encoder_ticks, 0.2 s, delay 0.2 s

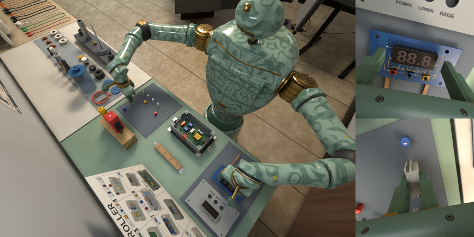R joints 106 59 -95 92 -122 107 3, 539 -360 919, 0 0 -100, -7 -100 0, 15. L joints 113 53 -107 103 124 -97 78, 514 284 905, 0 1 -100, 0 -100 -1, 86. Torso joints 245. Base. Camera 739 198 1616, -36 -35 -86, -70 72 0
3252,2716,971,3093,657,3269,2083,15,3336,2654,834,3216,3462,939,2932,86,245,0,0,2048

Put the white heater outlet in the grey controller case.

3353,2690,953,3161,683,3345,1809,0,3335,2654,834,3216,3462,939,2932,86,245,0,0,2048
